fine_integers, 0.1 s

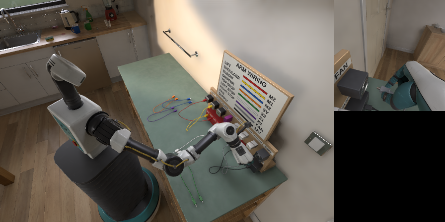R 412 -732 169, 34 -30 -89, -58 -81 5, 1, tips 17 35 124, 16 58 126, 7 46 62, -10 44 56, -22 42 51. Base. Camera -176 -720 1039, 52 46 -72, 62 -78 -6
41219,-73192,16944,27530,-8602,6307,140,1698,3536,12431,1572,5789,12573,671,4563,6178,-1031,4352,5579,-2202,4202,5058,0,0,0

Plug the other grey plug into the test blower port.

43086,-73971,16790,27584,-8050,6384,0,1798,5287,11881,1923,3939,11823,671,4463,6278,-1057,4327,5527,-2159,4198,5058,6,5,0
